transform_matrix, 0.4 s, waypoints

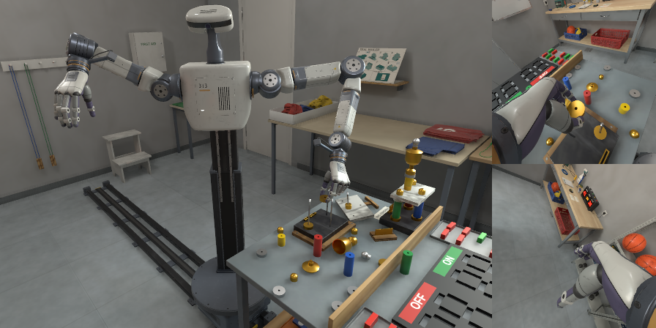R 502 -359 550, 0 0 -100, 100 0 0, 96, tips 15 -12 123, 21 106 124, 4 106 125, -13 107 122, -28 104 102. L 365 421 191, 8 -40 -91, -98 -20 0, 22, tips 15 -21 124, 15 -71 125, 6 -45 63, -10 -43 56, -22 -42 52. Base. Camera 1429 166 775, -92 -4 -38, -3 100 -3
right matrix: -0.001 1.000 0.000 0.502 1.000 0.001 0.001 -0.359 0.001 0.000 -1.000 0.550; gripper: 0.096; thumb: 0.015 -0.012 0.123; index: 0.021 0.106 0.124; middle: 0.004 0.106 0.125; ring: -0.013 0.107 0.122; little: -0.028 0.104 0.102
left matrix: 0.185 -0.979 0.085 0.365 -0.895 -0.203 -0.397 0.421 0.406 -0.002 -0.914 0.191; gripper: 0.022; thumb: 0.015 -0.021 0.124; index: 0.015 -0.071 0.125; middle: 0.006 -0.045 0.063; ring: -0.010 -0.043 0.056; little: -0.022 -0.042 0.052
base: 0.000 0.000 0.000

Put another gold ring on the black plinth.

right matrix: -0.001 1.000 0.000 0.502 1.000 0.001 0.000 -0.359 0.000 0.000 -1.000 0.550
left matrix: 0.090 -0.995 0.039 0.354 -0.910 -0.098 -0.402 0.435 0.404 0.000 -0.915 0.194; gripper: 0.006; thumb: 0.015 -0.028 0.123; index: 0.016 -0.064 0.124; middle: 0.006 -0.044 0.065; ring: -0.010 -0.043 0.057; little: -0.021 -0.042 0.051
